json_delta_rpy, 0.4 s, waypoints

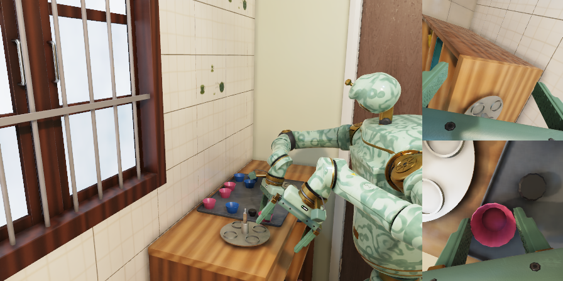R 467 -75 37, 24 7 -97, 31 -95 1, 54. L 441 313 164, 56 -8 -82, 82 -12 57, 110. Base. Camera 505 1149 609, 13 -96 -23, -99 -13 -1

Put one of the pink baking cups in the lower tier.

{"right": {"position": {"x": -0.5, "y": -0.1, "z": 4.7}, "rotation": {"roll": 0.0, "pitch": 0.0, "yaw": 0.5}, "grip": 0.47}, "left": {"position": {"x": -0.1, "y": -0.1, "z": 0.1}}, "base": {"forward": 0.1, "left": 0.1, "turn_left": 0.0}}
